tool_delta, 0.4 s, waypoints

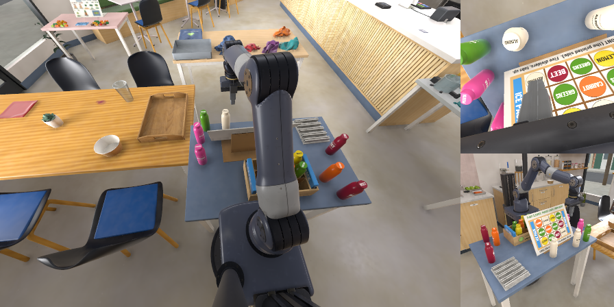R 13 501 629, 1 100 0, 100 -1 8, 0. Base. Head -6 57. Camera 1602, 0 84 54, 100 0 0

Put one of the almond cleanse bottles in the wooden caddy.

R519489523500500500540 B500500500 E500500
